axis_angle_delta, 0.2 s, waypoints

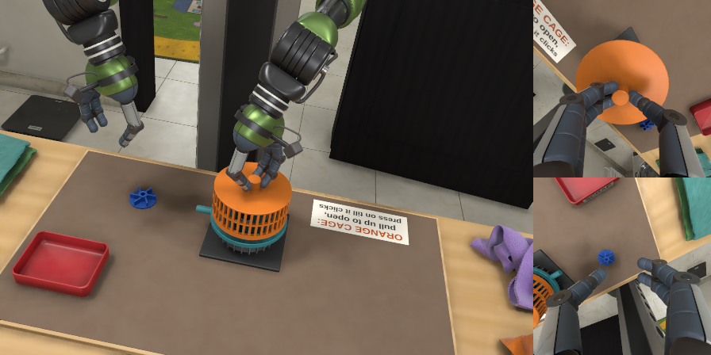R 406 -286 191, -9 -10 -99, -59 -79 13, 42, tips 0 -30 146, 12 29 146, -12 29 146. L 495 -37 160, -2 3 -100, 57 -82 -3, 13, tips 0 15 145, 12 -13 146, -12 -15 147. Base. Camera 1149 -153 740, -74 16 -65, 10 99 12

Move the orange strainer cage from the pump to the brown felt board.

right position: 0.0 0.0 0.0; gripper: 4.2; thumb: 0.0 0.0 0.0; index: 0.0 0.0 0.0; middle: 0.0 0.0 0.0
left position: 0.0 -0.1 1.0; gripper: 0.0; thumb: 0.0 -3.0 -1.7; index: 0.0 2.2 -1.1; middle: 0.0 2.5 -1.2
base: 0.0 0.0 0.0
